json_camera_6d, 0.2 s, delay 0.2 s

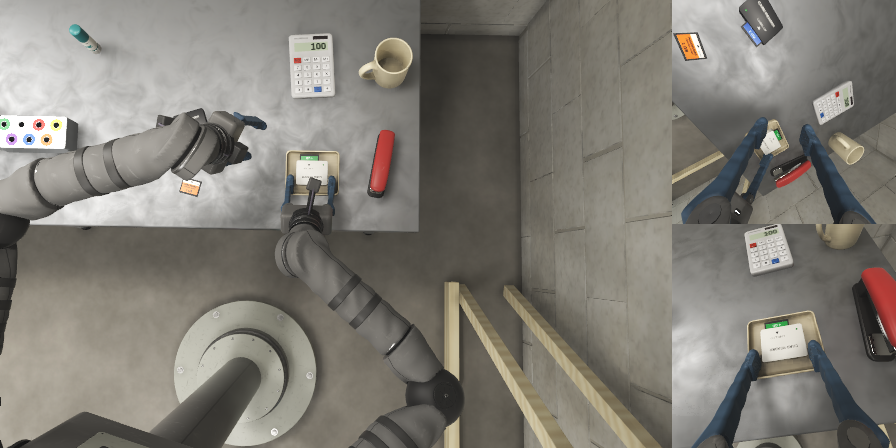R -55 -88 1089, 2 -57 82, 100 3 0, 75. L -169 -167 963, 21 -21 95, 49 -82 -29, 52. Camera 1102, 0 -8 -100
{"right": {"position": [-0.055, -0.088, 1.089], "rotation": [0.023, -0.821, -0.571, 1.000, 0.029, -0.001], "gripper": 0.075}, "left": {"position": [-0.169, -0.167, 0.963], "rotation": [-0.845, -0.530, 0.072, 0.490, -0.821, -0.293], "gripper": 0.052}}

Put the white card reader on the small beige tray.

{"right": {"position": [-0.055, -0.090, 1.053], "rotation": [0.029, -0.843, -0.538, 1.000, 0.030, 0.007], "gripper": 0.075}, "left": {"position": [-0.169, -0.166, 0.963], "rotation": [-0.845, -0.530, 0.072, 0.490, -0.821, -0.293], "gripper": 0.052}}
